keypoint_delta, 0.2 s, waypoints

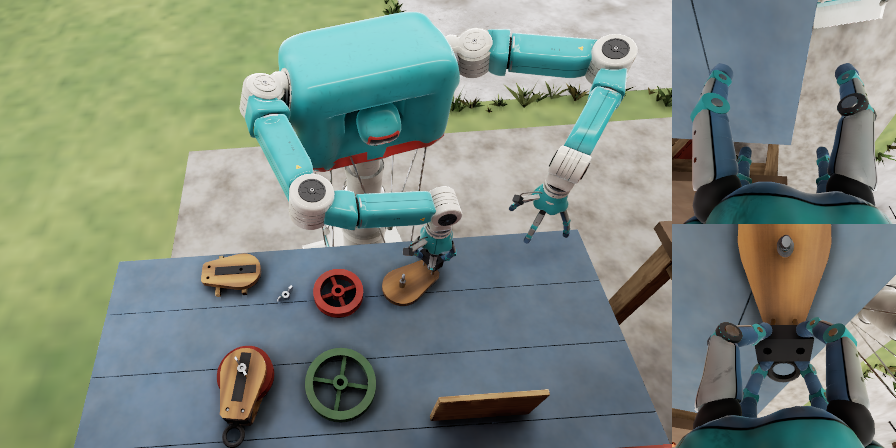R 201 1043 634, 1 100 2, 20 -2 98, 39, tips 0 -27 122, 27 0 122, 0 25 123, -25 0 122. L 484 1017 720, -1 100 1, -81 -1 59, 126, tips 0 72 123, 72 0 123, 0 -72 123, -72 0 123. Base. Camera 1944, -3 81 58, 100 4 0

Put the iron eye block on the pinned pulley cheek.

R500507501503499513496501484t500527485i461502474m499460471r539503473 L499499500501501503499500499i500500500m500500500r500500500 B500500500
